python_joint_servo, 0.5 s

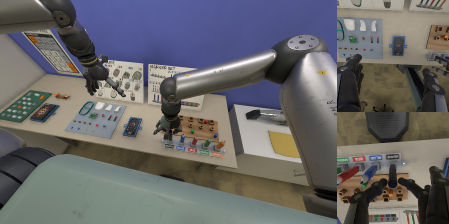R joints 103 -1 -110 107 -68 6 104, 391 62 153, 0 -1 -100, -5 100 -1, 22, tips 0 -21 145, 23 83 143, 0 19 147, -23 79 145. L joints 147 60 -138 116 -83 24 -134, 447 378 329, 0 0 -100, 0 -100 0, 126, tips 0 76 145, 23 -74 147, 0 -74 147, -23 -74 147. Torso joints 809. Base. Camera 126 18 705, 57 12 -81, 21 -98 0
right.servo_j([1.789, -0.015, -1.916, 1.861, -1.184, 0.110, 1.813])
right.gripper.move(0.022)
right.move_thumb(0.000, -0.021, 0.145)
right.move_index(0.023, 0.083, 0.143)
right.move_middle(0.000, 0.019, 0.147)
right.move_ring(-0.023, 0.079, 0.145)
left.servo_j([2.564, 1.039, -2.405, 2.025, -1.446, 0.423, -2.330])
left.gripper.move(0.126)
left.move_thumb(0.000, 0.076, 0.145)
left.move_index(0.023, -0.074, 0.147)
left.move_middle(0.000, -0.074, 0.147)
left.move_ring(-0.023, -0.074, 0.147)
torso.move(0.809)
base.move(0.000, 0.000, 0.000)

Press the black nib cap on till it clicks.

right.servo_j([1.807, -0.009, -1.896, 1.872, -1.198, 0.129, 1.820])
right.gripper.move(0.025)
right.move_thumb(0.000, -0.023, 0.145)
right.move_index(0.023, 0.101, 0.130)
right.move_ring(-0.023, 0.101, 0.131)
